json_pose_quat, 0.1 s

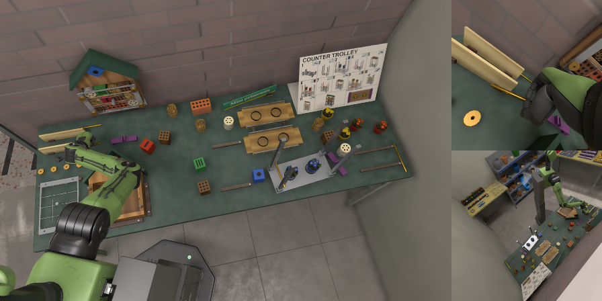R 433 -547 63, 0 -7 -100, 39 -92 6, 0, tips 18 37 106, 19 54 108, 7 43 71, -10 35 64. Base. Camera -318 -123 1381, 8 -37 -92, -98 -21 -1
{"arm": {"position": [0.433, -0.547, 0.063], "rotation": [0.034, 0.980, 0.196, -0.007], "gripper": 0.000, "thumb": [0.018, 0.037, 0.106], "index": [0.019, 0.054, 0.108], "middle": [0.007, 0.043, 0.071], "ring": [-0.010, 0.035, 0.064]}, "base": [0.000, 0.000, 0.000]}

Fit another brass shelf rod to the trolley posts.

{"arm": {"position": [0.434, -0.546, 0.064], "rotation": [0.035, 0.979, 0.201, -0.005], "thumb": [0.018, 0.040, 0.104], "index": [0.020, 0.051, 0.106]}}
